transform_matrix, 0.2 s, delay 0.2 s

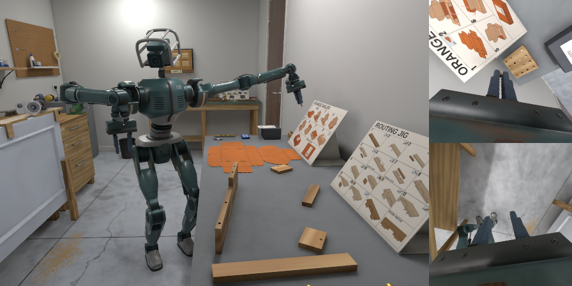R 469 -351 149, 0 -1 -100, -2 -100 1, 40. L 403 742 251, 31 13 -94, -95 -4 -32, 6. Base. Camera 1582 -588 472, -82 50 -27, 52 85 -2
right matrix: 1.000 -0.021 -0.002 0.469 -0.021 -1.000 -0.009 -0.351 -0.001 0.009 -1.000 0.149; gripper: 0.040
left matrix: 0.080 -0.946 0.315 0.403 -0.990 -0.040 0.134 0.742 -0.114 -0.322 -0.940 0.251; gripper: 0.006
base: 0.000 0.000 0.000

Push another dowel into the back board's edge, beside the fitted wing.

left matrix: -0.602 -0.730 0.323 0.415 -0.741 0.662 0.114 0.688 -0.297 -0.171 -0.939 0.280; gripper: 0.000
